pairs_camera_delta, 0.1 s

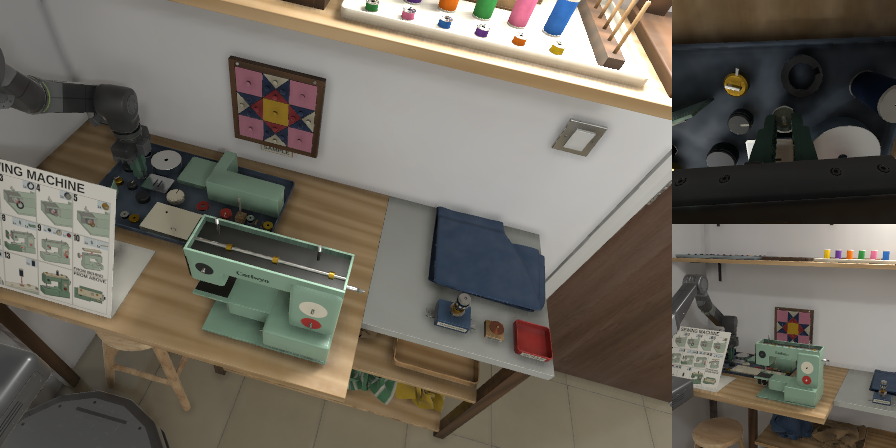R -553 -152 1166, -12 63 77, 19 -74 64, 15. Base. Camera 892, 12 -63 -77

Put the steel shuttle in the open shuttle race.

position x=+0 y=+0 z=+0 rotation rx=+0.0 ry=+0.1 rz=+0.1 grip=-15 | base forward=+0 left=+0 turn_left=+0.0
